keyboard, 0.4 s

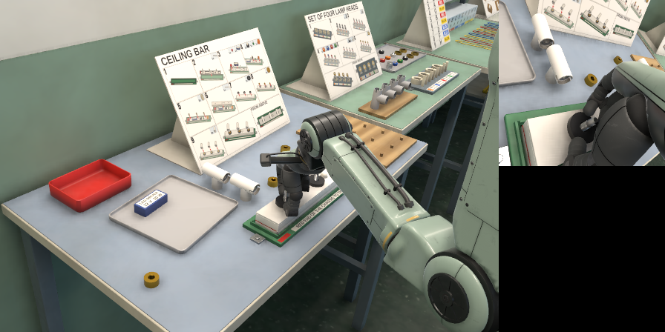R 120 580 841, 0 100 0, -12 0 99, 20, tips 23 28 129, 23 83 130, 8 52 85, -13 48 76. Base. Camera 624, 4 50 86, 100 -7 0

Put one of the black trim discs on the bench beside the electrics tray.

> a1 r37 s1 e1 x15 thumb 0 2 -1 index 0 -1 0 middle 0 0 -4 ring 0 1 -3
